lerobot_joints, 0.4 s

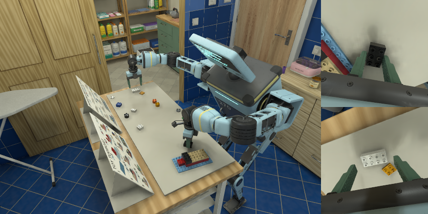R joints 125 87 -91 66 -91 94 -100, 394 -721 910, 0 1 -100, -98 19 0, 82. L joints 135 12 -107 106 -81 73 38, 424 -2 873, 1 0 -100, -80 -60 -1, 35. Torso joints 362. Base. Camera 1001 691 1764, -41 -70 -58, -84 53 -5
{"right_j1.pos": 125.2, "right_j2.pos": 86.9, "right_j3.pos": -90.7, "right_j4.pos": 65.5, "right_j5.pos": -91.0, "right_j6.pos": 94.1, "right_j7.pos": -100.3, "right_grip.pos": 75, "left_j1.pos": 134.5, "left_j2.pos": 12.0, "left_j3.pos": -107.2, "left_j4.pos": 106.2, "left_j5.pos": -80.6, "left_j6.pos": 72.8, "left_j7.pos": 37.8, "left_grip.pos": 32, "t1.pos": 362.4, "forward.pos": 0.0, "left.pos": 0.0, "turn_left.pos": 0.0}

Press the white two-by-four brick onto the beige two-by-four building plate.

{"right_j1.pos": 125.2, "right_j2.pos": 87.0, "right_j3.pos": -90.7, "right_j4.pos": 65.6, "right_j5.pos": -91.0, "right_j6.pos": 94.1, "right_j7.pos": -100.3, "right_grip.pos": 75, "left_j1.pos": 134.9, "left_j2.pos": 12.2, "left_j3.pos": -106.8, "left_j4.pos": 106.2, "left_j5.pos": -80.1, "left_j6.pos": 73.2, "left_j7.pos": 37.5, "left_grip.pos": 0, "t1.pos": 362.4, "forward.pos": 0.0, "left.pos": 0.1, "turn_left.pos": 0.0}
